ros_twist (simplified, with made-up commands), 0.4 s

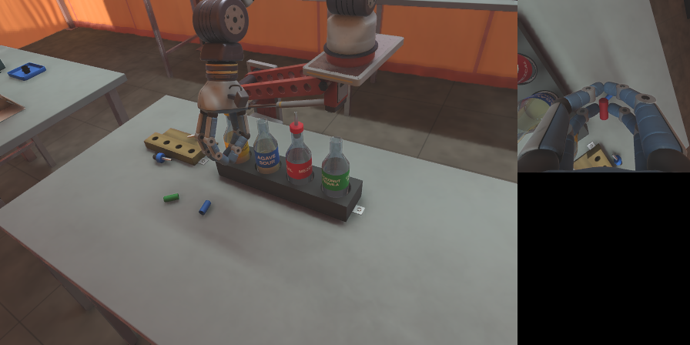R 378 -694 148, 14 -37 -92, -33 -89 31, 0, tips 18 -6 146, 18 7 146, -18 13 146, -18 -14 146. Base. Camera 826 -1050 582, -53 53 -66, 77 62 -13

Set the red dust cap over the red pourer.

twist: {linear: {x: -0.005, y: 0.038, z: 0.063}, angular: {x: -0.36, y: -0.23, z: -0.54}}
gripper: {position: 0.000}
thumb: {thumb_x: 0.000, thumb_y: 0.000, thumb_z: 0.000}
index: {index_x: 0.000, index_y: 0.000, index_z: 0.000}
middle: {middle_x: 0.000, middle_y: 0.000, middle_z: 0.000}
ring: {ring_x: 0.000, ring_y: 0.000, ring_z: 0.000}
cmd_vel: {linear: {x: 0.000, y: 0.000}, angular: {z: 0.000}}
